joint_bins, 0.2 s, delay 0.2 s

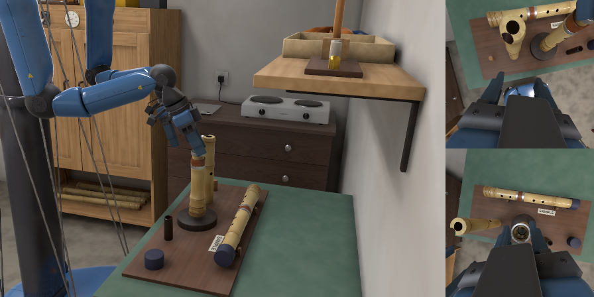R joints -20 2 107 0 -81 0, 519 -58 247, 44 16 -88, 34 -94 0, 41. L joints -21 -15 118 0 -78 0, 412 87 214, 40 -15 -91, -36 -93 0, 65. Torso joints 816. Base. Camera 854 -1107 623, -23 92 -32, 97 26 4

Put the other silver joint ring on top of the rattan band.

128 127 126 128 130 128 85 128 128 128 128 128 128 176 128 128 128 128
